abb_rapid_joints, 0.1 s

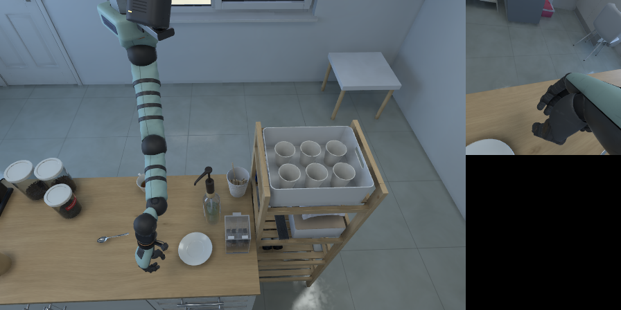R joints 31 47 44 30 -74 24, 551 -372 989, 7 39 -92, 14 -92 -37, 22, tips 15 28 124, 22 66 125, 5 65 125, -11 41 66, -27 38 59. Torso joints 440. Base. Camera 1016 -407 2142, -46 41 -78, 65 76 1
MoveAbsJ [30.9,46.8,43.6,30.3,-74.0,23.8], vmax, fine, tool0;
g_MoveTo 22.2;
Set_thumb [15.2,28.2,124.4];
Set_index [22.1,65.7,125.3];
Set_middle [5.0,65.1,125.2];
Set_ring [-11.4,40.6,66.0];
Set_little [-27.0,37.5,59.4];
Set_torso [439.7];
Set_base [0.0,0.0,0.0];

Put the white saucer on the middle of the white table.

MoveAbsJ [28.7,47.0,41.1,37.6,-74.7,27.2], vmax, fine, tool0;
g_MoveTo 22.5;
Set_thumb [15.3,28.0,124.4];
Set_index [21.9,65.9,124.9];
Set_middle [5.0,64.8,125.5];
Set_ring [-11.3,40.8,66.2];
Set_little [-27.1,37.2,59.7];
Set_base [0.1,0.1,0.0];
